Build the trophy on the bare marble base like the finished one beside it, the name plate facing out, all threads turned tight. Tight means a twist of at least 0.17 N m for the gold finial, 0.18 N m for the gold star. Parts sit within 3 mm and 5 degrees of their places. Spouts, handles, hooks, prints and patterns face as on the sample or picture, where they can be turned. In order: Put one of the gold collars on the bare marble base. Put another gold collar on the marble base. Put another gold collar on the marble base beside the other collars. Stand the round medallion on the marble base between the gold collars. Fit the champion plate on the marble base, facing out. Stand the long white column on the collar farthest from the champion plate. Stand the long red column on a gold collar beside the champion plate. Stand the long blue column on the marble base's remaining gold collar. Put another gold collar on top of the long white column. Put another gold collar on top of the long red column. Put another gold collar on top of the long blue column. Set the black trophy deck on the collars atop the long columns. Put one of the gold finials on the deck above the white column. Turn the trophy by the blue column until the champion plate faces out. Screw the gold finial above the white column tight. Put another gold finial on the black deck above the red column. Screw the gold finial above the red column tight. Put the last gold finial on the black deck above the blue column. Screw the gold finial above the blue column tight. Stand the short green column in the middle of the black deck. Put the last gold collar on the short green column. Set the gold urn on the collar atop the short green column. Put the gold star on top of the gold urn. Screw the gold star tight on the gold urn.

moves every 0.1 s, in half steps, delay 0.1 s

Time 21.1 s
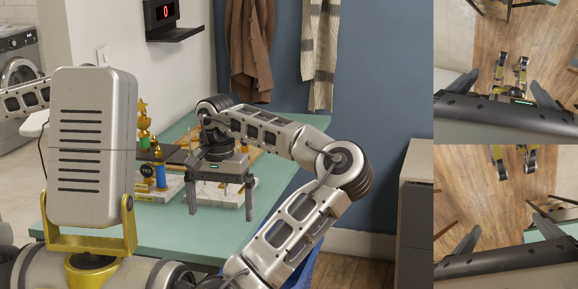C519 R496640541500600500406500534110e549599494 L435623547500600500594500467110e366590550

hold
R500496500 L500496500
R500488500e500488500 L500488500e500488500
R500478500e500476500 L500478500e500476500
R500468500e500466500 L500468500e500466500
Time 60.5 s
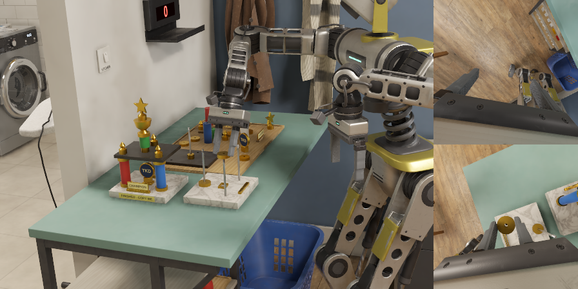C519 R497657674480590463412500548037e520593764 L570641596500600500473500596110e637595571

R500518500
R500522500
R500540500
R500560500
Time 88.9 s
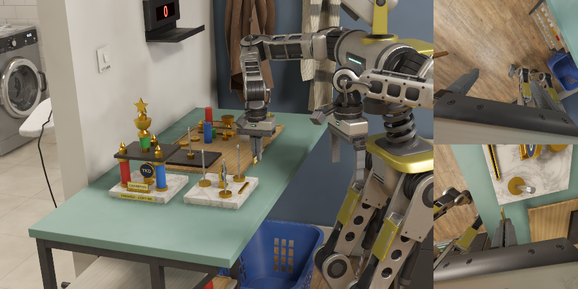C519 R522677711500600501407500536002e525604780 L570641596500600500473500596110e637596571

R459498403
R462502416
R468510433
R481520463
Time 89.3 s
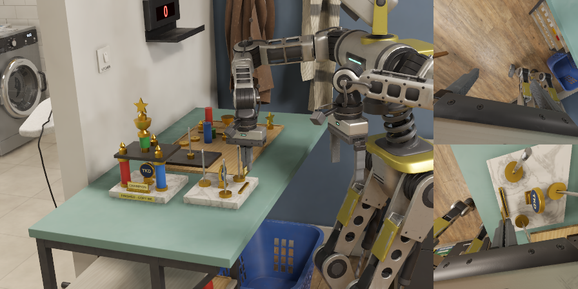C519 R514677690500600501407500536002e519605760 L570641596500600500473500596110e637596571

R493528487
R498526498
R500520500
R500512500
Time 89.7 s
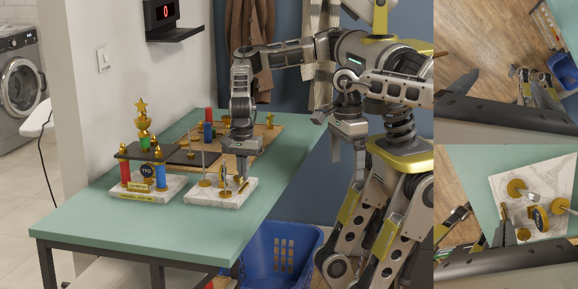C519 R511682685500600500407500536002e519608754 L570641596500600500473500596110e637596571

hold
hold
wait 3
R498498498
R498502498
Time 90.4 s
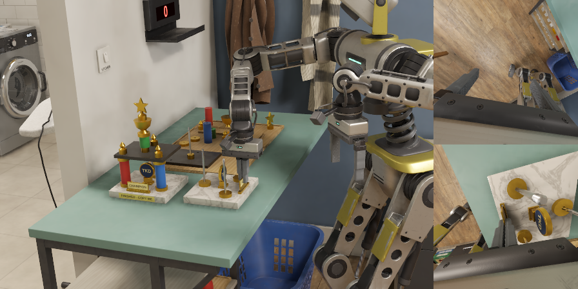C519 R511683685500600500407500536002e519609754 L570641596500600500473500596110e637596571

R500506498
R500508500
R500508500
hold
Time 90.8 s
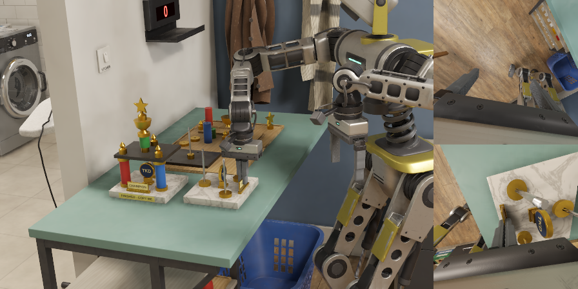C519 R511684685500600500407500536002e520610754 L570641596500600500473500596110e637596571

hold
R502498502
R502494502
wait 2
R500504500
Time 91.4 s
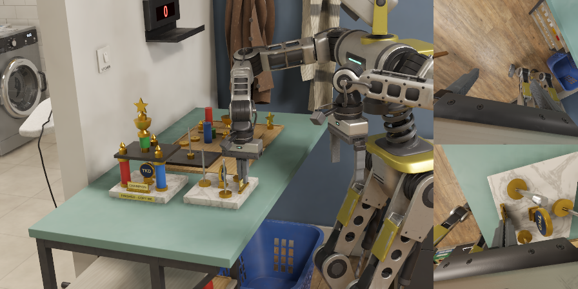C519 R511683685500600500407500536002e519609754 L570641596500600500473500596110e637596571

R500510500
hold
hold
R500508500
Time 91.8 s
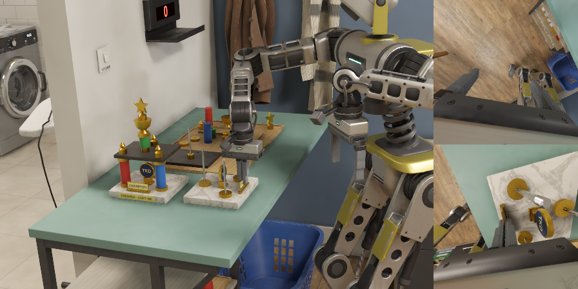C519 R511684685500600501407500536002e520610754 L570641596500600500473500596110e637596571

R500510500
hold
R500510502
hold
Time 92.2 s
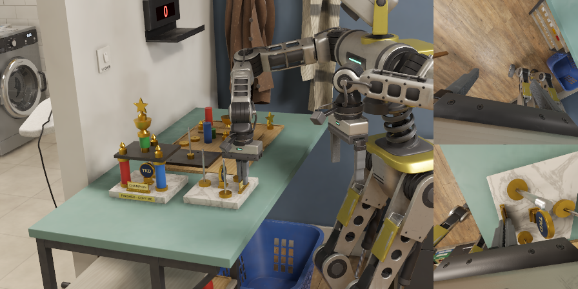C519 R511684685500600501407500536002e520610753 L570641596500600500473500596110e637596571

hold
R500504502
R500500500
R500500498
hold
R500502498
R500504500
R500506500
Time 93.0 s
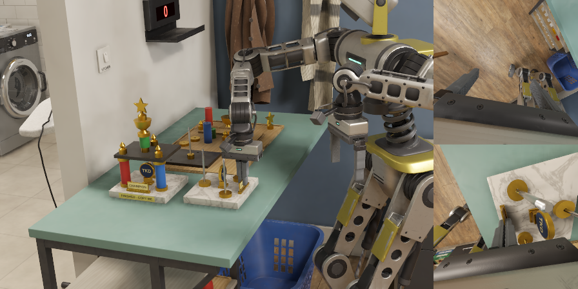C519 R511685684500600500407500536002e520610753 L570641596500600500473500596110e637596571

R500506500
hold
hold
hold
R500504502496500501500
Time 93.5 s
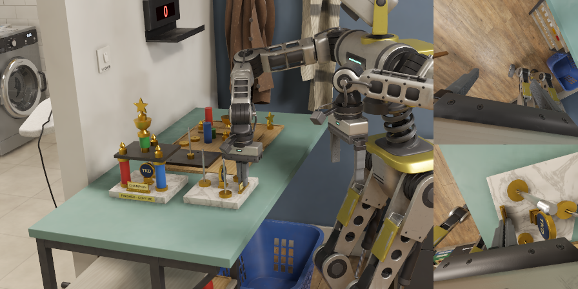C519 R511685684500600500407500536002e520611753 L570641596500600500473500596110e637596571

R500504502494500501500
R500504502496500501500
hold
hold
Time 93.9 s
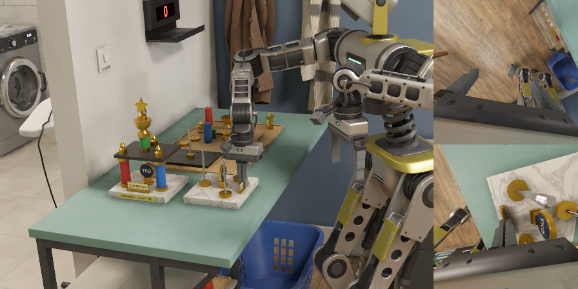C519 R511686685499600497407500536002e520611755 L570641596500600500473500596110e637596571

R500502500500500500518
hold
hold
R500500500
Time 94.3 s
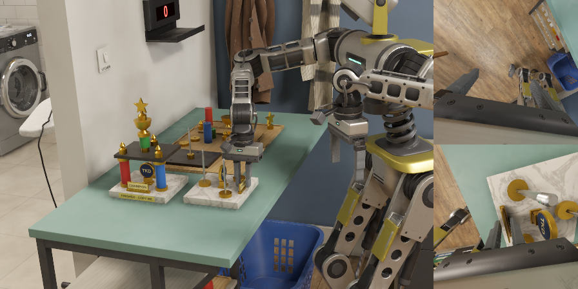C519 R511686685499600497407500536020e520611755 L570641596500600500473500596110e637596571

R500486500
R500458500
R499428504
R501406512
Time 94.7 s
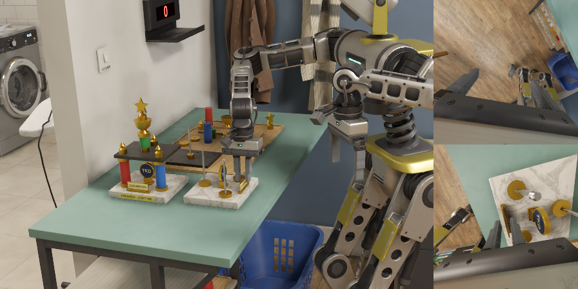C519 R511680685499600497407500536020e520609756 L570641596500600500473500596110e637596571

R502398526
R502400543
R501412559502502500500
R503424575
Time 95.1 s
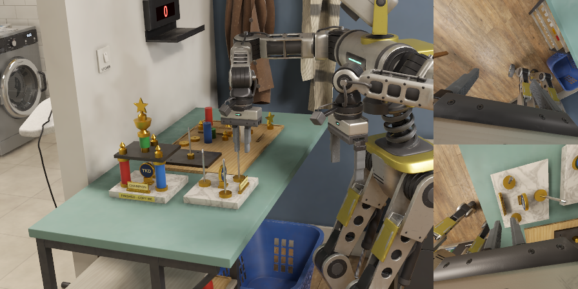C519 R511658692498600496407500536020e520599764 L570641596500600500473500596110e637596571

R504438587502504498500
R504450598e535474588
R503466604502504500500e544482593
R504482608502504500500e553496595
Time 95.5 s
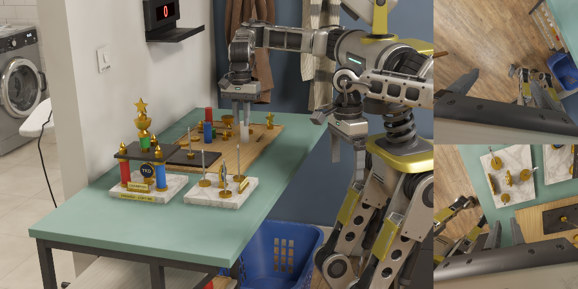C519 R512646711499600497408500539020e525592781 L570641596500600500473500596110e637596571

R504498608e560506591
R504510608502504500500
R504518608
R505522610502504498500
